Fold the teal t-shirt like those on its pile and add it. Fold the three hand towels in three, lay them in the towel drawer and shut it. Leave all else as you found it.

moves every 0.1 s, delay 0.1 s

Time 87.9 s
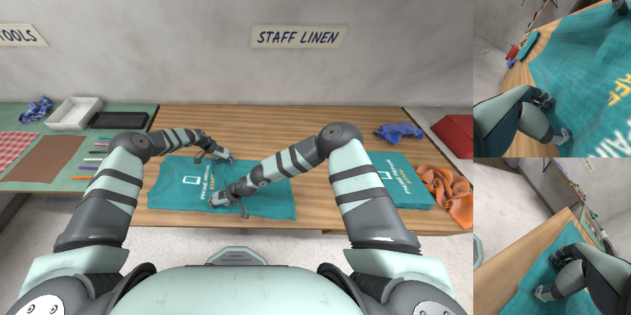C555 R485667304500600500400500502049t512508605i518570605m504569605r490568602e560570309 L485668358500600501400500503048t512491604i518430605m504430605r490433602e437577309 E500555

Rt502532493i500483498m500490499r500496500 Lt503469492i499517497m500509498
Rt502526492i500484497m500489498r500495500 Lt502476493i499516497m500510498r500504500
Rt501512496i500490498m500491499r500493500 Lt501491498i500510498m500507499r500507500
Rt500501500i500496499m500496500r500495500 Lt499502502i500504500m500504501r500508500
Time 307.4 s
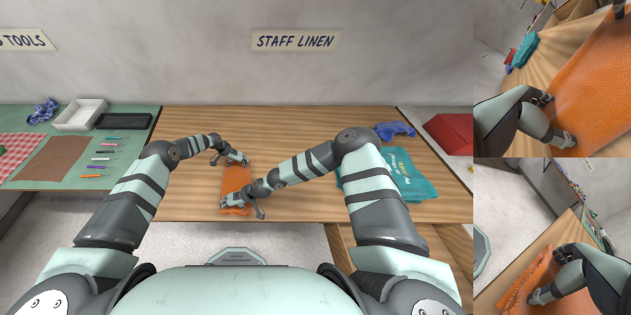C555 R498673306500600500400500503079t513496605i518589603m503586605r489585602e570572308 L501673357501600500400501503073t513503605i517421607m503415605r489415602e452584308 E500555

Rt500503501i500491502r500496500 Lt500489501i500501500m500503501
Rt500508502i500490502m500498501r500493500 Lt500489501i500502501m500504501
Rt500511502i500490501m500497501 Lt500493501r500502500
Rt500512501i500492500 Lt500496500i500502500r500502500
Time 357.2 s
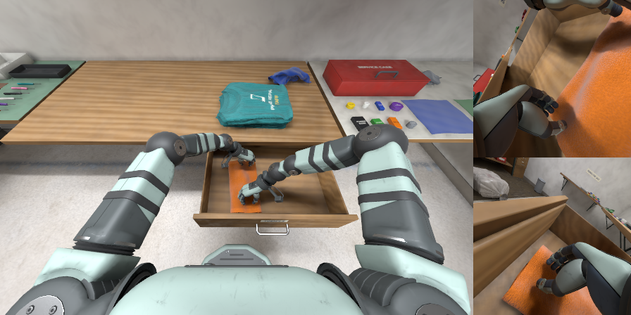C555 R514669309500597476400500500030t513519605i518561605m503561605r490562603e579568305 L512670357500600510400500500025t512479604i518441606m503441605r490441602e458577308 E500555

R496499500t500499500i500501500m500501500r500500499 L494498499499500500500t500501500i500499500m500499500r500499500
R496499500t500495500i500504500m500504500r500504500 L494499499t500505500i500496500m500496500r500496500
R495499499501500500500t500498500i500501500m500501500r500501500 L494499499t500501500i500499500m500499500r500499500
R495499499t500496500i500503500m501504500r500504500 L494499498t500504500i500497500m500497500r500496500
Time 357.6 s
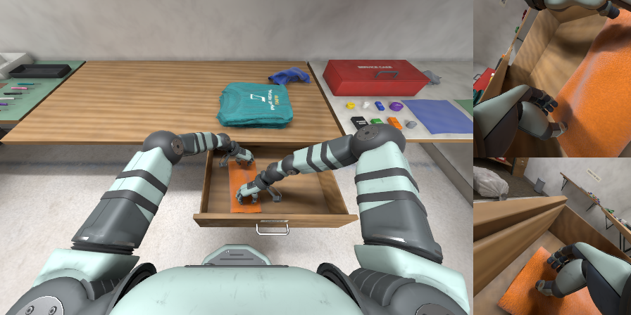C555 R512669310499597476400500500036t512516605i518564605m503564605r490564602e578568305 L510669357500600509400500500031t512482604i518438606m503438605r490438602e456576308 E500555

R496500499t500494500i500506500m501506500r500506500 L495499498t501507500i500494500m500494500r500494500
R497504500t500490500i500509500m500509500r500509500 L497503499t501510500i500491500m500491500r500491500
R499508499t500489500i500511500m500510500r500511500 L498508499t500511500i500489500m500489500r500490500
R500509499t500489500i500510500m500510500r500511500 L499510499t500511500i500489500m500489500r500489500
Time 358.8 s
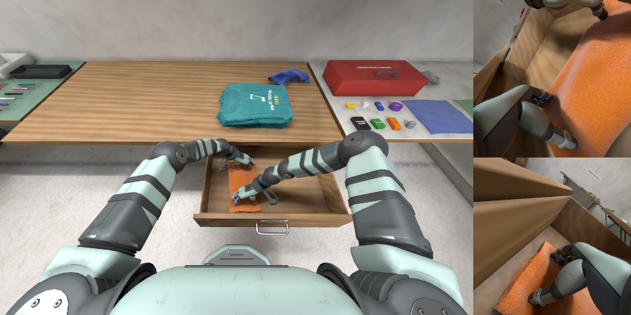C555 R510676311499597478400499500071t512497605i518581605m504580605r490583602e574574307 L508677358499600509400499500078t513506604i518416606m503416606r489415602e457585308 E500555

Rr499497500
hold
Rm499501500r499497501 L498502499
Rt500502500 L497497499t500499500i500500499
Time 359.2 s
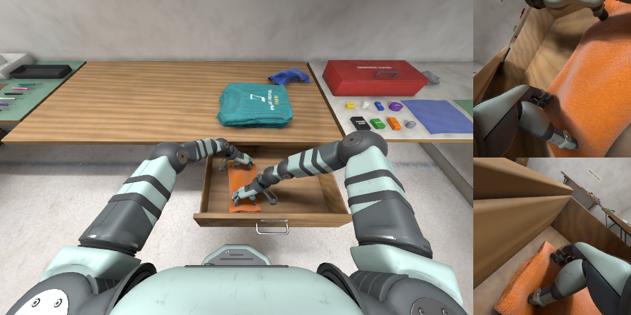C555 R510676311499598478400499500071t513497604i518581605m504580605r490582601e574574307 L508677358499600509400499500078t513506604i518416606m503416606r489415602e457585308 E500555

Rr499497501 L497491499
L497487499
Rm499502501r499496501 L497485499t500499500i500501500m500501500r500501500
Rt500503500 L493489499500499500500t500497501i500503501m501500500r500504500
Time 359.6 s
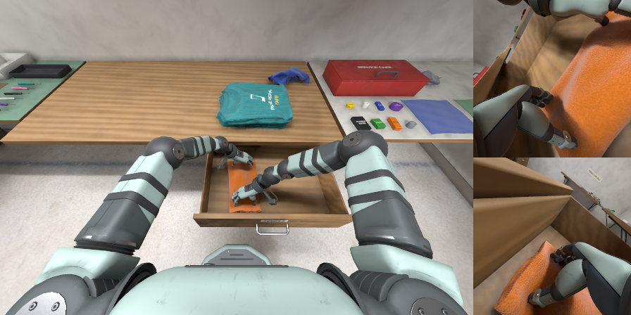C555 R510676310499597478400499500071t513497604i518581605m504580605r490582602e574574307 L507673357500600508400500500076t512505605i518416605m503416606r489415602e455579309 E500555

L490495499500497500500t500492501i500506501m500502500r500507500
L488498500499497499500t500498500i500503500m500502500r500502500
L488499500499497499500t500499499i500503500m500504500r500502500
Ri499501499 L488498500500497500500t500500499i500502500m500504500r500502500
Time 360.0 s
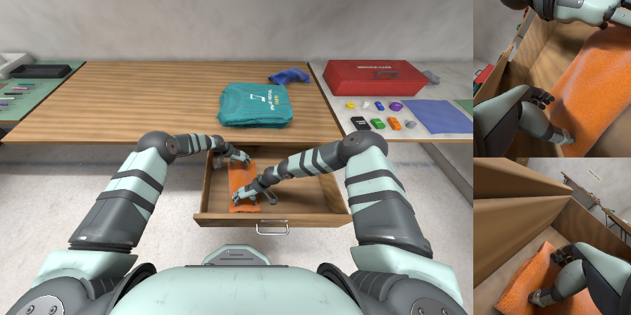C555 R510676310499597478400499500070t513498604i518581605m504580605r490581602e574574307 L503671357500600508400500497068t513500605i518421606m503418606r490420602e453577309 E500555

L488498500500497500500t500498500i500503500m500504500r500504500
Rt499502501 L487498500499496500500t500496500i500503500m500505500r500504500
L488500500499497500500t500498500i500499500m500501500e489501500
Rm499503500 L493504500t500488500i500505500m500503499
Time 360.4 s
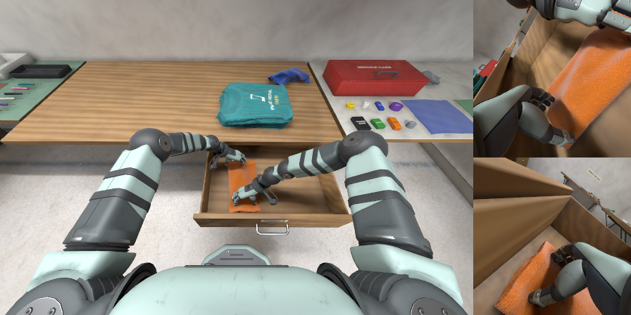C555 R510676310499597478400499500071t513498604i517581605m504580605r489581602e574574307 L497671358500600507400500491061t513497605i518424606m503424606r490424602e448575309 E500555

Ri500500501 L497509499500499500500t500499500i500502500m500502500
Ri501499501 L500511499t500496500i500502500
L500511500t500504499i500499499
L500511499i500499500
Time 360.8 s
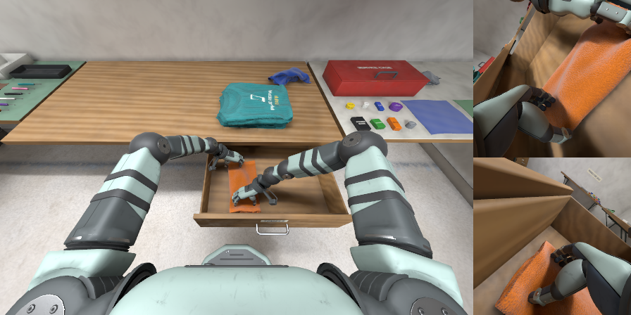C555 R510677310499597478400499500071t513498605i517581605m503581605r489581602e574574307 L497675358499600507400500490055t513493605i518426606m503425605r490425602e448578309 E500555

L500510499t500503500i500499500
L500507499
Li500498500m500499500
hold
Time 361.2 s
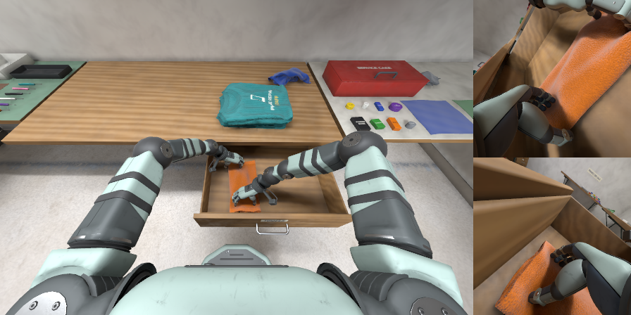C555 R510677311499598478400499500070t513498605i518581605m503581605r489581602e574574307 L497677358500600508400501491057t512496605i518427605m503426605r490425602e448582309 E500555

L499505498m500498500
Li499497500
Li500501500m500501501r500501500
Lt500496500i500502500m500503501r500504500
Lt500490500i500506500m500503500r500507500
Lt501478498i499513500m500507500r500507500
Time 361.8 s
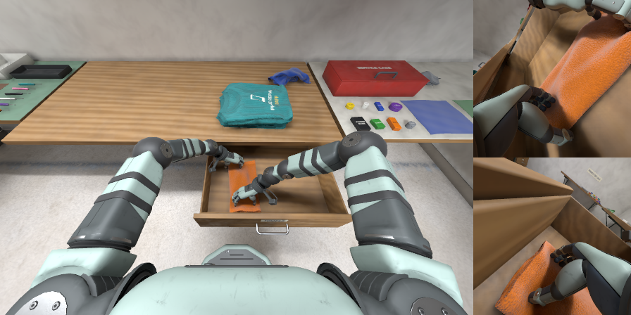C555 R510677311499597478400499500070t513498605i518581605m503581605r489581602e574574307 L497677358501600508400502491056t513496605i518427605m503427605r490426602e448582309 E500555

Ri500499500 Lt502470494i499519498m500510499r500506500
Lt502474493i500520497m500512499r500507500
Lt501486496i500516497m500511499r500508500
Rr500498500 Lt500499500i500510498m500507500r500510500
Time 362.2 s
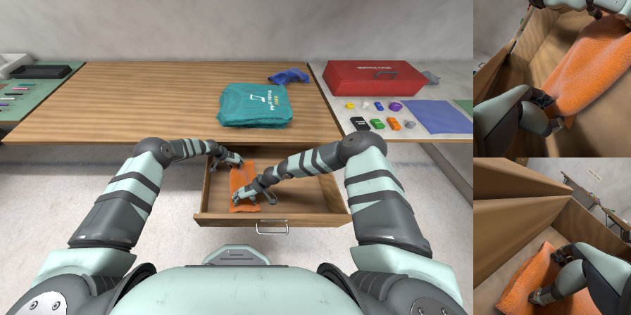C555 R510677311499597478400499500070t513498605i518581605m503581605r489581602e574574307 L497678358501600508400502491014t514467600i517441604m503439604r490436602e448582309 E500555

Lt499502501i500508499r500509500
Lt499504502i500505500m500502501r500504500
Lt499510503i500496501m500499501r500500499
Rt499501500 Lt499507502i500498500r500500499
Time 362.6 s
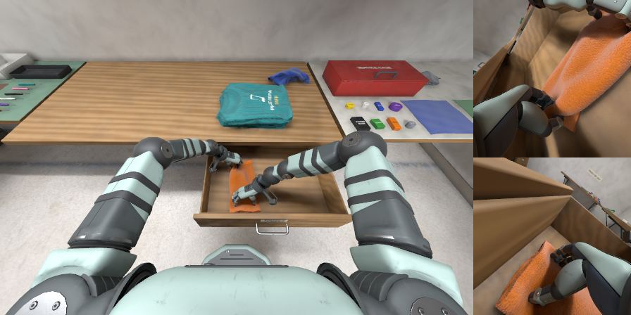C555 R510677311499597478400499500070t513498605i518581605m503581605r490581602e574574307 L497677358501600508400501491015t514471602i517443605m503443604r490444603e448582309 E500555

Rm498503501 Lt500496499i500503499m500501500r500503500
Lt501486496i500508498m500504499
Lt502480494i500512498m501506499
Lt502479491i500514496m501506498
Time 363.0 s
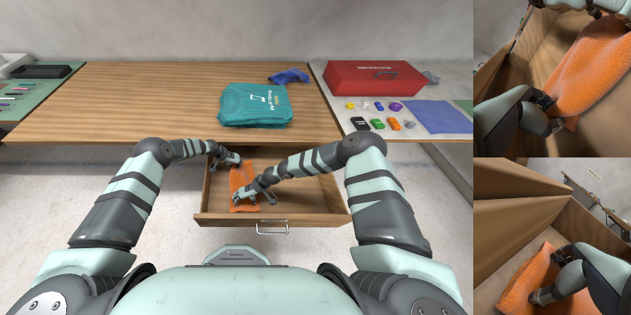C555 R510677311499597478400499500070t512498605i518581605m503581605r490581602e574574307 L497678358501600508400501491016t513472603i517443604m503443604r490445602e448582309 E500555

Rm499503500 Lt502481491i500514496m500507498r500502500
Lt502482491i499514495m500507498
Rr499499501 Lt502483492i499514496r500503500
Lt502483492i500515496
L497505499m500507498
Rt500500499 Lt502482491i500516495m500508498r500503499
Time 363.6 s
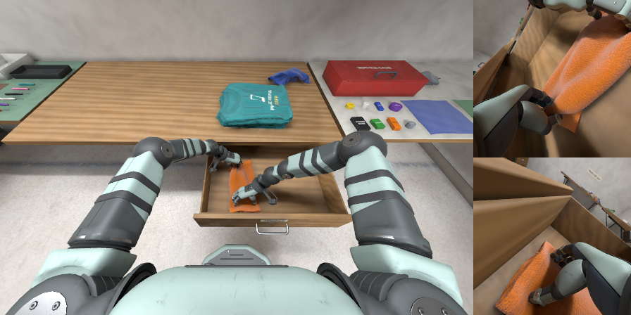C555 R510677311499597478400499500070t512498605i518581605m503581605r489581602e574574307 L497677358501600508400501491008t514466601i518445605m503445604r489447603e448582309 E500555

Rr500499500 Lt502481491
Ri501499500
Rt500501500 Lm501508498r500503500
Rt500501501 L496504498t502480491
L498500498i499516495
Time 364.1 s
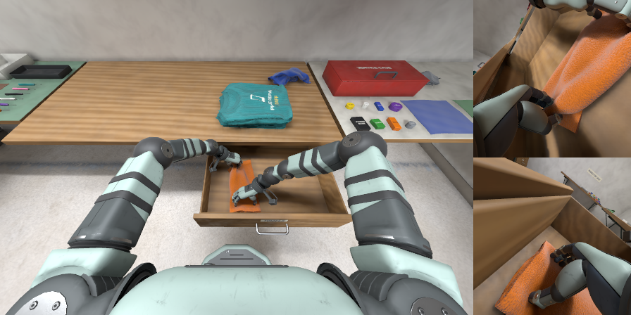C555 R510677311499597478400499500071t513498604i518580605m503581605r490581602e574574307 L498677358501600508400501491007t514466602i518446605m503446604r489448603e448582309 E500555

L499496497t502480490
L501492497t502479490i499517494m500509497r500503499
Ri499500500 L502488498r500503499
Rr499500500 L503487498
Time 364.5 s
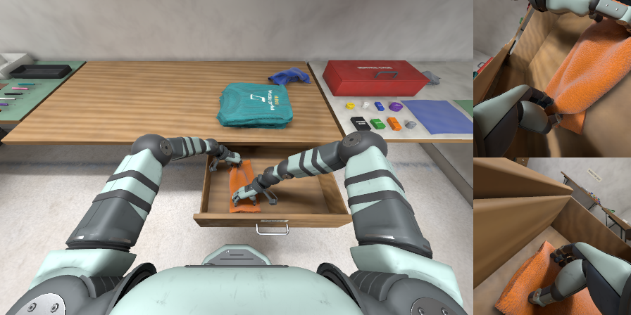C555 R510676310499597478400499500070t513498604i518580605m503581605r490581602e574574307 L498675357500600507400500491007t514466602i517446605m504447605r489449603e448579309 E500555

L504487498i500517494m500509497r500503499
L504486497
L504486495t502478489
L504486495
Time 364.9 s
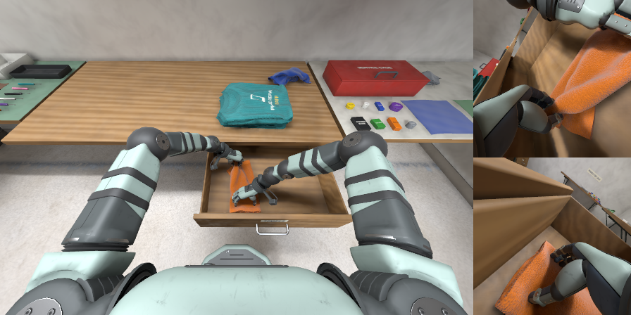C555 R510676310499597478400499500070t513498604i518580605m503581605r489581602e574574307 L499670357499600507400500491006t514466603i518447605m503447605r489451603e449573309 E500555

Rt499500500m499502500 L504486495i498517493
L505486495
Ri500500501 L505486495
L504486494r501502500
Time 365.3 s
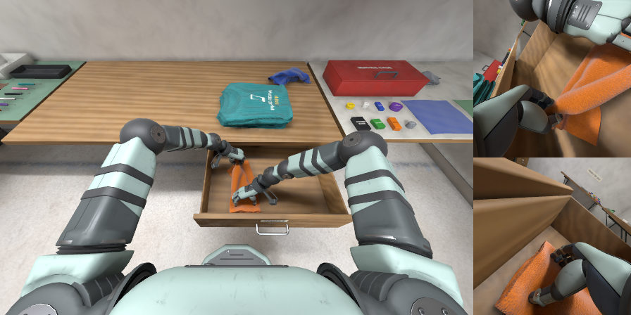C555 R510677310499597478400499500070t513498604i518581605m503581605r489581602e574574307 L502663354499600507400500490006t513466603i516447605m503448605r489451602e449565309 E500555

L504486493
L504485493
Ri500501499r500500501 L504486492
L503486492
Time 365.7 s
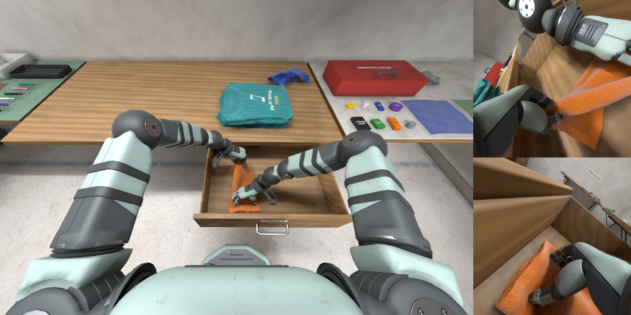C555 R510677310499597478400499500070t513498604i518580606m503581605r489581602e574574307 L503658352499600507400500491006t513466603i516447605m503448605r490451603e449560309 E500555

L503487493
L502491496
hold
hold
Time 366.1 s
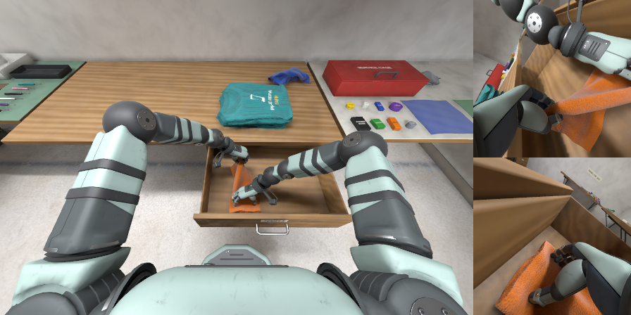C555 R510676311499597478400499500071t513498604i518581605m503581605r490581603e574574307 L505653350499600507400500491006t513466603i516447605m503448605r490452603e449555308 E500555

hold
L499499500
Rm499501501r499500500
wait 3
Rr500501500
hold
Rm500501500 L499496497
L499492492
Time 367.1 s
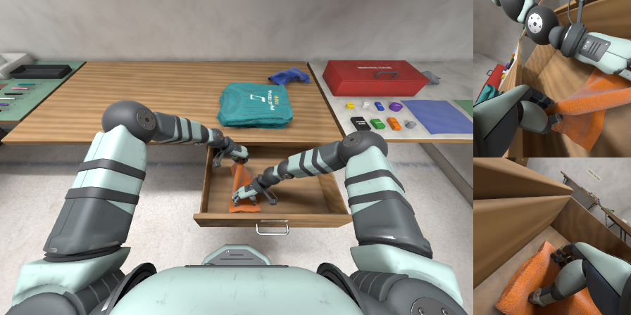C555 R510676311499597478400499500071t513498604i518581605m503581606r489581602e574574307 L505653350499600507400500491006t513466603i516447605m503448605r490452603e449555308 E500555

Rt498500501r500500499 L499489490
L499488489
Rt498500500 L498488489
Rt499499500i500498501m499500500r500499501 L498488489
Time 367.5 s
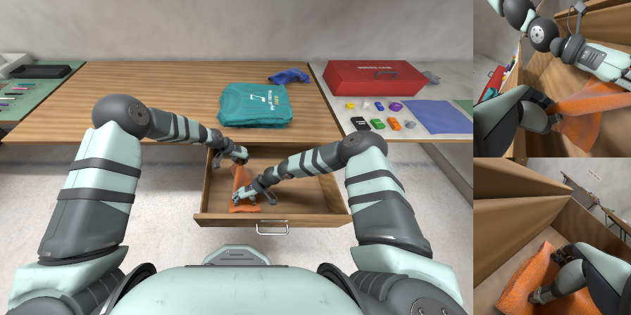C555 R510676311499597478400499500070t513498606i518581605m504581605r490581601e574574307 L504649345499600507400500491006t513466603i516447605m503448605r490452603e447548306 E500555

Rt500505501i500495501m500498500r500495501 L499488489
Rt500512501i500491501m500496500r500494501 L499488489
Rt500517500i500490500m500495500 L495492492
L490496496m501508497e489498499
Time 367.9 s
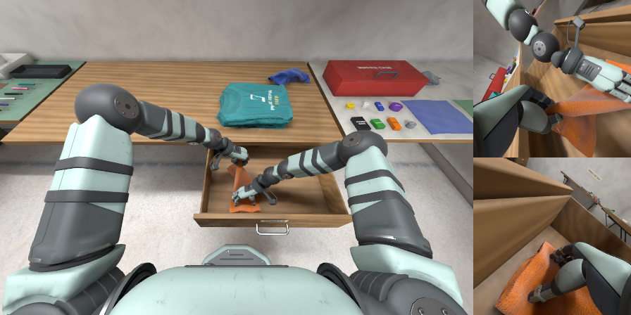C555 R510676311499598478400499500066t513500606i518577606m504580605r490579602e574574307 L504645341499600507400500491006t513466603i516447605m503448605r490452603e447544304 E500555

Rt499510499m500496500r499496500 L487499498
Rt499502499m500496500r499494500 L486499499
Rt499499499m500496500r499493500 L486499498
Rt499498499m500496500r500492501 L486499498
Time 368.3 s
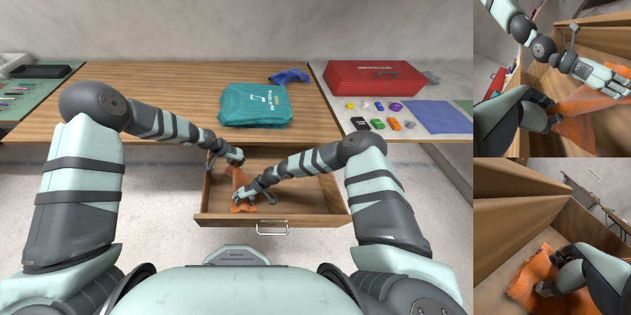C555 R510677311499598478400499500050t514511606i518571606m504575605r490575602e574574307 L499644340499600507400500490006t513466603i516447605m503448605r490452603e442543303 E500555

Ri500498499m500496500r500492501 L486499499
Ri500497500m500496501r500493500 L486500499i501518493
Rr500493500 L485500498
Ri500498500m500497501 L486499498
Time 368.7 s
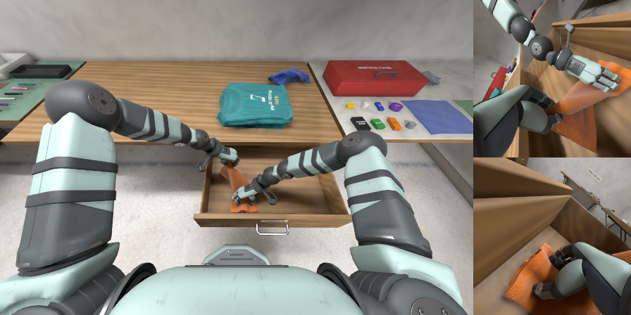C555 R510677311499598478400499500048t514509605i518569605m503571605r490570602e574574307 L493645340499600507400500491006t514466603i516447605m503448605r490452603e439542303 E500555

Rm500498500r500494500 L491499499
Rr499500500 L496499500t502477488
Ri500499500m500499500
hold
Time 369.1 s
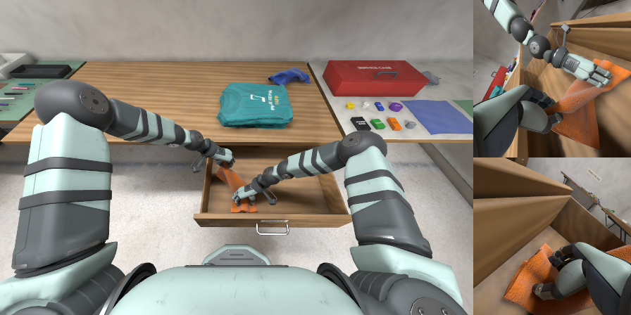C555 R510676311499598478400499500047t514509605i518567605m503569605r490568602e574574307 L489645339500600507400500491006t514466603i517447605m504448605r490452603e436542302 E500555

hold
Rm500498500r500500501
hold
hold
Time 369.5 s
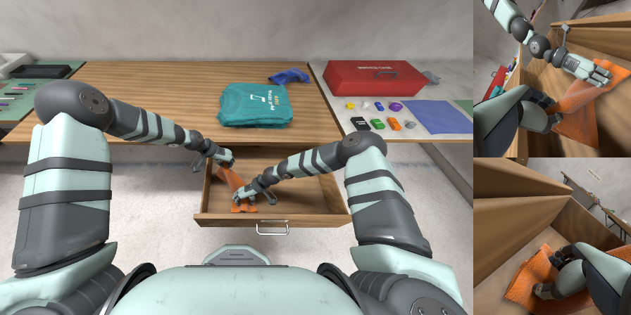C555 R510677311499598478400499500046t514509605i518567605m503569605r490569602e574574307 L489645339499600507400500491006t514466603i517447605m504448605r490452603e436542302 E500555

hold
hold
hold
L503499501
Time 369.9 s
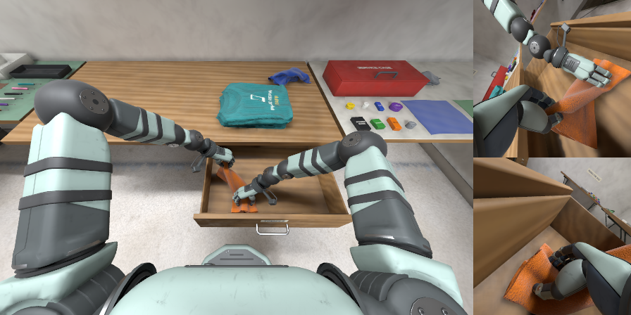C555 R510676311499598478400499500046t514509605i518567605m503569605r490569602e574574307 L489645339499600507400500491006t514466603i517447605m504448605r490452603e436542302 E500555

Rm500499500 L507500502
Ri500501500 L509500502
Rt499502500i500498500r500498500 L509500502
Rt499505500i500496500m500495500r500495500 L509501502r500502499
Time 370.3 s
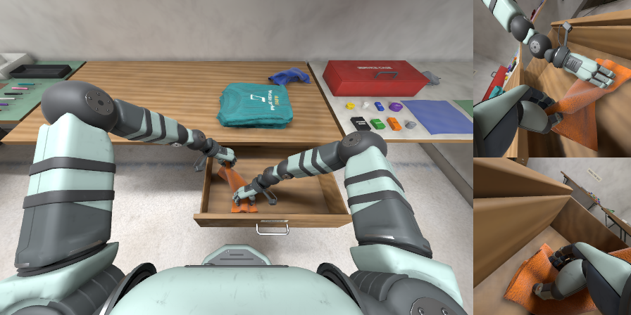C555 R510677311499598478400499500046t514510605i518567605m503569605r490569602e574574307 L491645340499600507400500491006t514466603i517447605m504448605r490452603e438543303 E500555

Rt499507500i500495500m500494500r500493500 L509501501
Rt499510500i500495500m500491501r500491500 L508501501
Rt499511500i500494500m500489501r500489500 L508501502
Rt499511500i500491500m500488500r500488500 L508502502
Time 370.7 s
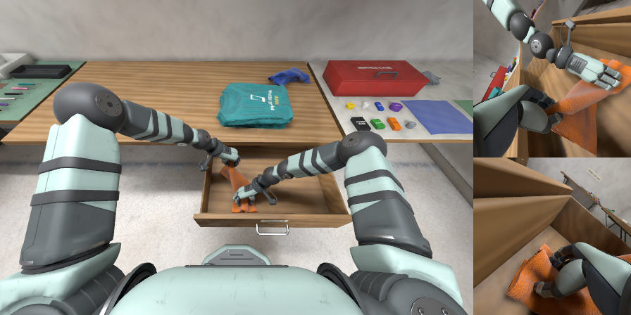C555 R510677311499598478400499500038t514513605i518563605m503565605r490565602e574574307 L495646341499600507400500491006t514466603i517447605m504448605r489452602e440544304 E500555

Rt499505500i500494500m500494500r500495500 L509502502
Ri500494500r500495500 L509501502
Rt499500499i500493499m500500499r500495500 L508501502
Ri500493499 L505501500
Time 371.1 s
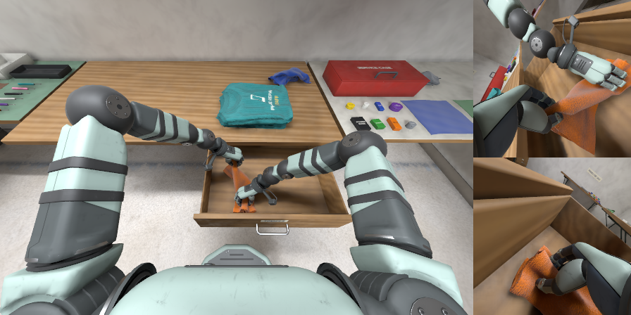C555 R510676311499598478400499500027t514518605i518557606m503558606r490556602e574574307 L499647343499600507400500490006t514466603i517447605m504448605r489452602e443545305 E500555

Ri500492499r500494500
Rm500501501r500499500
Rt499503500i500498499r500498499
Rt500514497i500492497m500498500r500497499 L500499500
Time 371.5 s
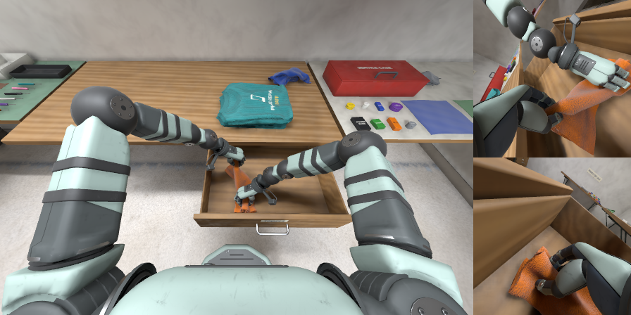C555 R510677311499598478400499500026t514516605i518553606m504557605r490554603e574574307 L500647343499600507400500491006t514466603i517447605m504448605r489452602e444546305 E500555

Rt501525493i499486495m500495499r500496499
Rt502531489i499482493m500493498r500495498
Rm500494498
Rt503525490i499482493m500494498r500497499 L500500500
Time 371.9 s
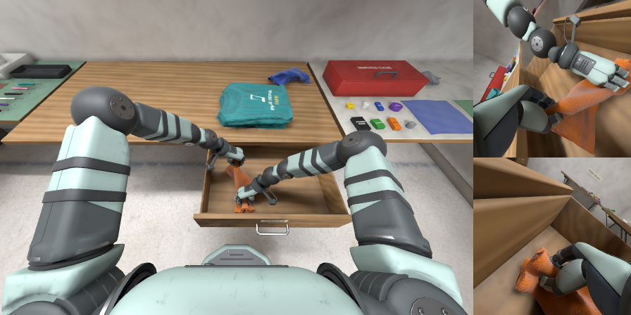C555 R510677311499597478400499500015t513525603i518551605m504554604r490552601e574574307 L500647343499600507400500491006t514466603i517447605m504448605r489452602e444546305 E500555

Rt503525490m500494498
Rm500493498 L500500500
Rt503526490i499481493
Rt503526489
Rt503527489m500492498
R503504498i498480492 L501499500
R505500498 L503498502
